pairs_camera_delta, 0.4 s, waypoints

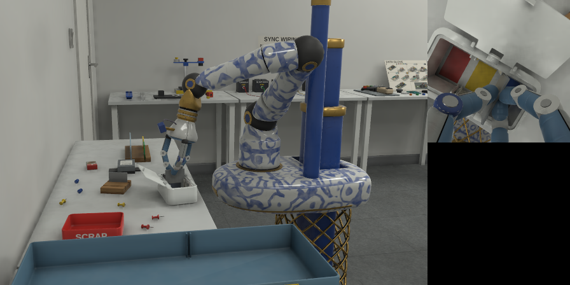R -117 79 1336, -25 97 6, -34 -15 93, 0, tips 0 -9 147, 6 5 146, -6 5 146. Base. Camera 451, 1 -97 -22

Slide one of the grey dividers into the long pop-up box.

position x=-1 y=+28 z=+6 rotation rx=+0.5 ry=+0.1 rz=-0.4 grip=-1 thumb thumb_x=+0 thumb_y=+13 thumb_z=-7 index index_x=-12 index_y=-8 index_z=-7 middle middle_x=+12 middle_y=-8 middle_z=-8 | base forward=+0 left=+0 turn_left=+0.0
